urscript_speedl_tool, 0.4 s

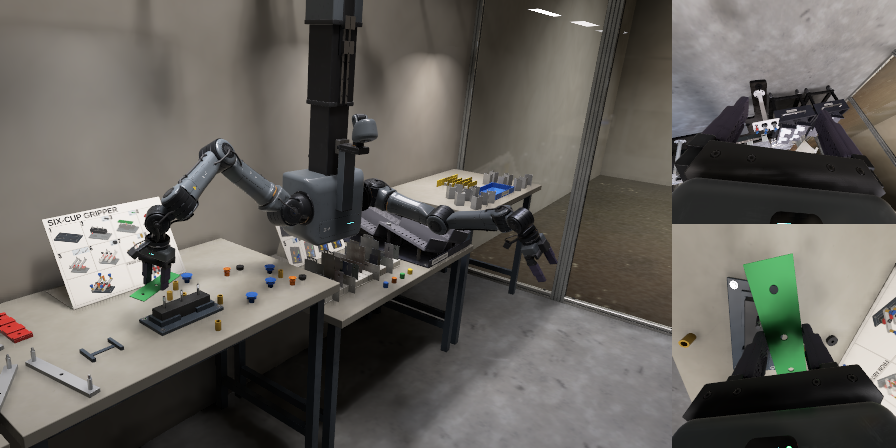R -510 682 1441, -12 99 9, -94 -14 30, 49. L 772 680 1684, 56 83 -5, 60 -36 71, 94. Base. Camera 1658, 2 31 95, 100 -5 0

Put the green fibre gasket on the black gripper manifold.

speedl(in_tool([-0.047, -0.057, -0.008, -0.10, -0.02, 0.67]), a=5) # right
rq_move(148) # right
speedl(in_tool([0.000, 0.000, 0.000, 0.00, 0.00, 0.00]), a=5) # left
rq_move(0) # left
set_base([0.000, 0.000, 0.000])
